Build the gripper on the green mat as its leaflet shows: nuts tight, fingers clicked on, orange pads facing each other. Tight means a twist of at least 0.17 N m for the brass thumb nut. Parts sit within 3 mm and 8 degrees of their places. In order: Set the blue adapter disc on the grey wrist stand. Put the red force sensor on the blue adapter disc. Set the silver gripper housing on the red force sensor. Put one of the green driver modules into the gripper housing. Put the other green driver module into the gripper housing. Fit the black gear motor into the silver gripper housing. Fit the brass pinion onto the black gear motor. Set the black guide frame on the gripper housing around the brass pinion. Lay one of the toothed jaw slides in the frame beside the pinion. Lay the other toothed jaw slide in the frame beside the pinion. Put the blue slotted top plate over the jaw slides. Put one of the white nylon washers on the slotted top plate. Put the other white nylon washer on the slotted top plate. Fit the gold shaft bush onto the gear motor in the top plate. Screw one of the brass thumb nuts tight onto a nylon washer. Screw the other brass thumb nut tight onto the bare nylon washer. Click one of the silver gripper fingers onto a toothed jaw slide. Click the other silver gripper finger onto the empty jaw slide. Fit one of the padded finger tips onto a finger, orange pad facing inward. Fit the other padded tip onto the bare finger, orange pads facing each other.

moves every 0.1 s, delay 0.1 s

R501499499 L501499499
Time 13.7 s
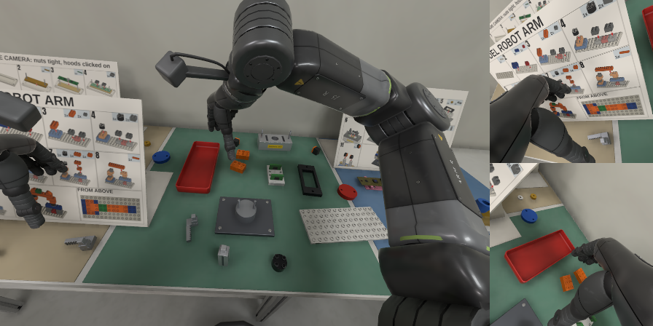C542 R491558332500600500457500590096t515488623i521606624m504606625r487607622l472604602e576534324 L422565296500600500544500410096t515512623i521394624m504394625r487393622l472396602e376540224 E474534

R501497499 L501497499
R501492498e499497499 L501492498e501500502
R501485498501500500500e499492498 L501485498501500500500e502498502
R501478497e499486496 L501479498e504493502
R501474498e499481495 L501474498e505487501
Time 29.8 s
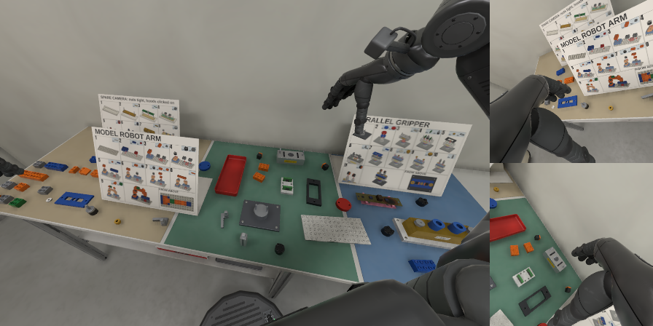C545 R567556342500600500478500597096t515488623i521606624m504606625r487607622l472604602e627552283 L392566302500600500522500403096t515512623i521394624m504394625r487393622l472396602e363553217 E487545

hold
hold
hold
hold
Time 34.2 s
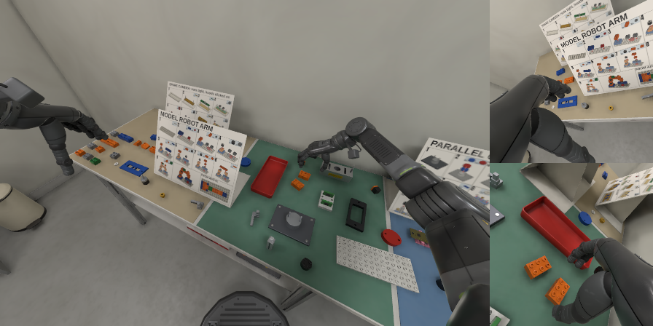C545 R570633377500600500405500532070t515505624i524589626m506590625r490540566l478539559e604582296 L410566324500600500501500400096t515512623i521394624m504394625r487393622l472396602e364553246 E500545

hold
hold
hold
B501502502
B507510511
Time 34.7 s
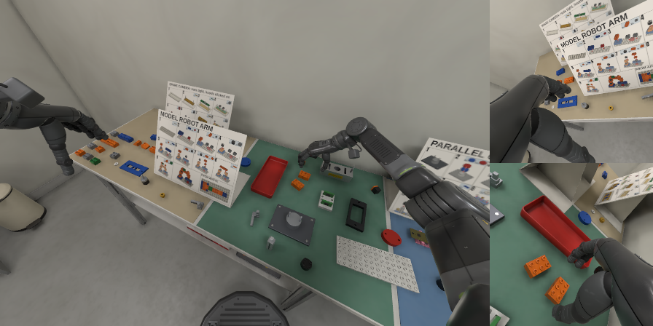C545 R571633377500600500405500532070t515505624i524589626m506590625r490540566l478539559e604581296 L410566324500600500501500400096t515512623i521394624m504394625r487393622l472396602e364553246 E500545

B516522524
B524534537
B529543545
B532548549
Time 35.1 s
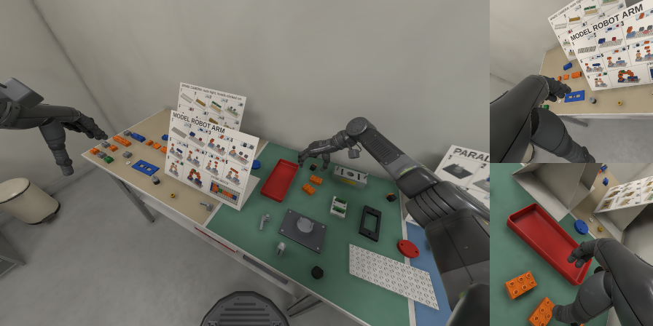C545 R569633377499600501405499533070t515505624i524589626m506590625r490540566l478539559e601582298 L409565324499600501501501400096t515512623i521394624m504394625r487393622l472396602e361553248 E500545

B532547548
B528541543
B521531534
B512518521
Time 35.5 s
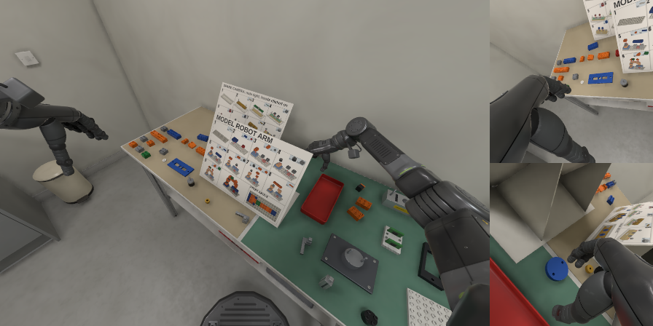C546 R571633376501600500405501532070t515505624i524589626m506590625r490540566l478539559e605581294 L411567324501600500501500400096t515512623i521394624m504394625r487393622l472396602e366553245 E500545

hold
hold
hold
hold
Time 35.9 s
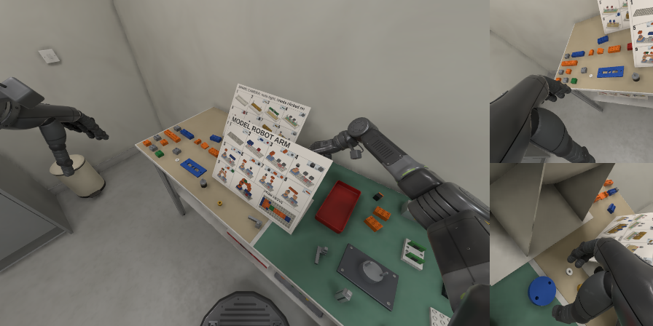C545 R572633376500600500405500533070t515505624i524589626m506590625r490540566l478539559e605581295 L411566323500600500501500400096t515512623i521394624m504394625r487393622l472396602e365553246 E500545

hold
hold
hold
hold
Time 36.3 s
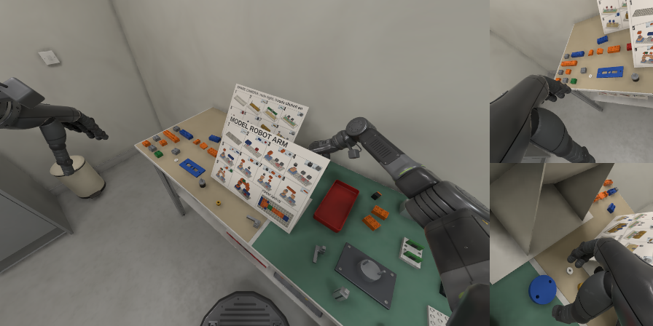C545 R571633377500600500405500532070t515505624i524589626m506590625r490540566l478539559e604581296 L410566324500600500501500400096t515512623i521394624m504394625r487393622l472396602e364553246 E500545

hold
R501509497
R500519496
R499526496
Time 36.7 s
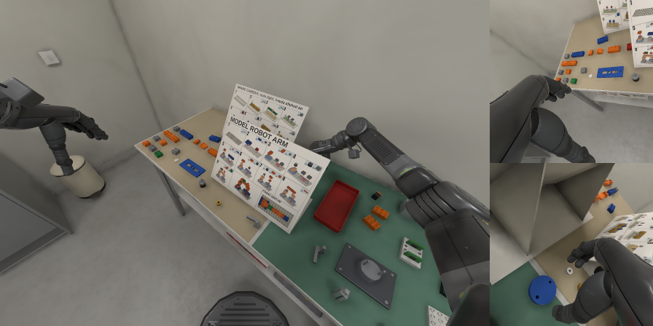C545 R570634377500600500405500533070t515505624i524589626m506590625r490540566l478539559e604582296 L410566324500600500501500400096t515512623i521394624m504394625r487393622l472396602e364553247 E500545

R500524498
R500515499
hold
R501499499
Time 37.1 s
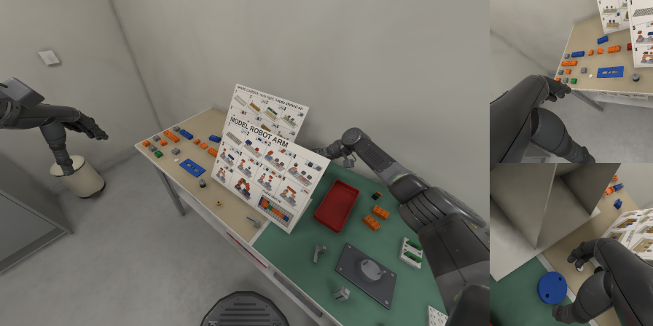C545 R570643376500600500405500532070t515505624i524589626m506590625r490540566l478539559e602586295 L410566324500600500501500400096t515512623i521394624m504394625r487393622l472396602e364553246 E500545

hold
hold
R500510499
R500520499
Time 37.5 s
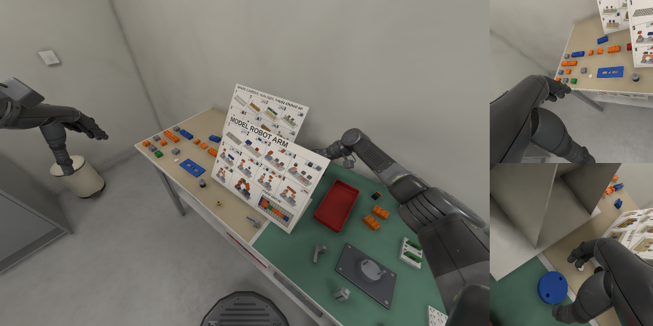C545 R570643376500600500405500532070t515505624i524589626m506590625r490540566l478539559e602586295 L410566324500600500501500400096t515512623i521394624m504394625r487393622l472396602e364553246 E500545

R500523499
R500518499
R501510499
hold
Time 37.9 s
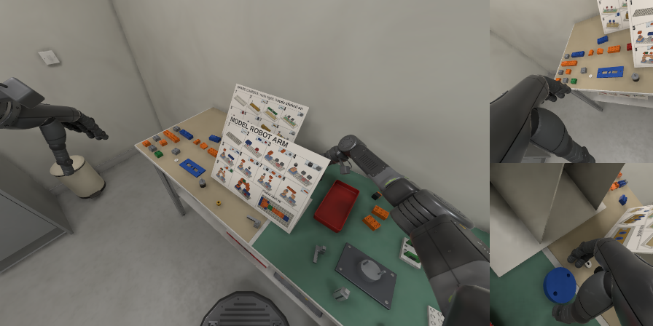C545 R570651376500600500405500533070t515505624i524589626m506590625r490540566l478539559e599589296 L410566324500600500501500400096t515512623i521394624m504394625r487393622l472396602e364553246 E500545

hold
R500499499
hold
R500500499
R500501499
R501502499
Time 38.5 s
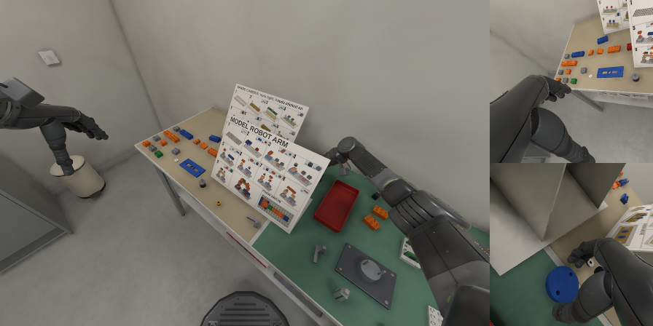C545 R570652376500600500405500532070t515505624i524589626m506590625r490540566l478539559e598589296 L410566324500600500501500400096t515512623i521394624m504394625r487393622l472396602e364553246 E500545

R501502500
R501502500
R500501499
R500501499
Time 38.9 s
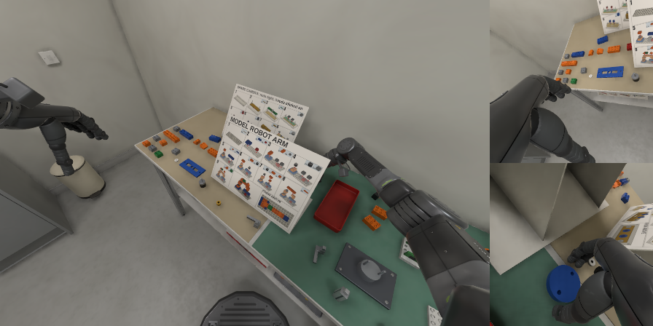C545 R570653376500600500405500532070t515505624i524589626m506590625r490540566l478539559e598590296 L410566324500600500501500400096t515512623i521394624m504394625r487393622l472396602e364553246 E500545

R501502499
R501502499
R501502499
R500502499
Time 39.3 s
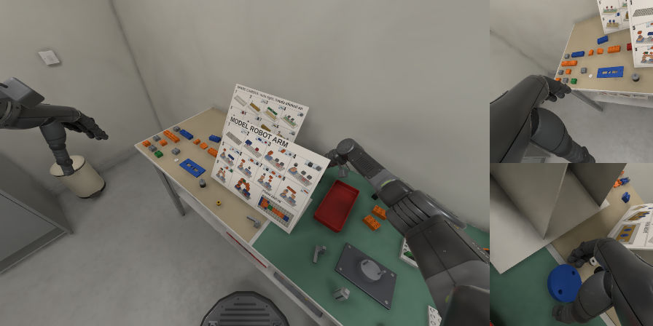C545 R570654376500600500405500532070t515505624i524589626m506590625r490540566l478539559e597590296 L410566324500600500501500400096t515512623i521394624m504394625r487393622l472396602e364553246 E500545

R501499499
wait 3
R500499499
hold
Rt500501500i500499500m500499500
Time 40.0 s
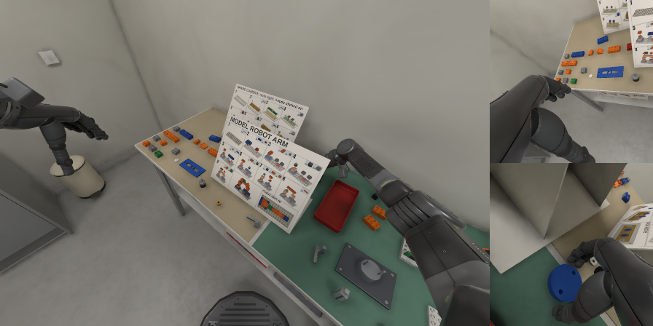C545 R570654376500600500405500532070t515505624i524589626m506589625r490540566l478539559e597590296 L410566324500600500501500400096t515512623i521394624m504394625r487393622l472396602e364553246 E500545

Rt500507500i500494500m500493500
Rt500512500i500489500m500488500
Rt500512500i500489500m500488500
Rt500501500i500497500m500496500
Rt500508499i499498499m500498499r500500499l501500499
